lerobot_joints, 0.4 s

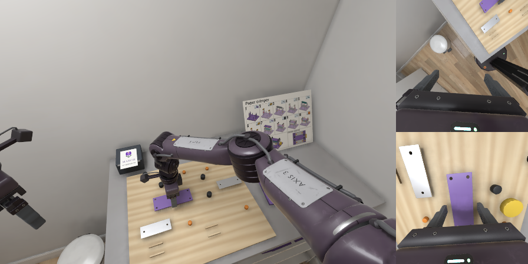R joints 75 5 -105 47 -68 1 45, 570 -61 46, 0 0 -100, 100 -2 0, 72. L joints 145 47 -139 111 -73 31 98, 453 272 351, 0 0 -100, -71 -70 1, 110. Torso joints 878. Base. Camera 138 -26 739, 73 -25 -64, -32 -95 0
{"right_j1.pos": 75.5, "right_j2.pos": 4.8, "right_j3.pos": -105.3, "right_j4.pos": 46.5, "right_j5.pos": -68.0, "right_j6.pos": 0.7, "right_j7.pos": 44.7, "right_grip.pos": 65, "left_j1.pos": 144.7, "left_j2.pos": 46.5, "left_j3.pos": -138.9, "left_j4.pos": 111.2, "left_j5.pos": -73.3, "left_j6.pos": 30.5, "left_j7.pos": 97.9, "left_grip.pos": 100, "t1.pos": 878.1, "forward.pos": 0.0, "left.pos": 0.0, "turn_left.pos": 0.0}

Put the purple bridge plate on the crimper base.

{"right_j1.pos": 73.1, "right_j2.pos": 2.7, "right_j3.pos": -106.6, "right_j4.pos": 41.5, "right_j5.pos": -65.9, "right_j6.pos": 1.6, "right_j7.pos": 42.3, "right_grip.pos": 65, "left_j1.pos": 144.7, "left_j2.pos": 46.5, "left_j3.pos": -138.9, "left_j4.pos": 111.2, "left_j5.pos": -73.3, "left_j6.pos": 30.5, "left_j7.pos": 97.9, "left_grip.pos": 100, "t1.pos": 878.1, "forward.pos": 0.1, "left.pos": 0.0, "turn_left.pos": 0.0}
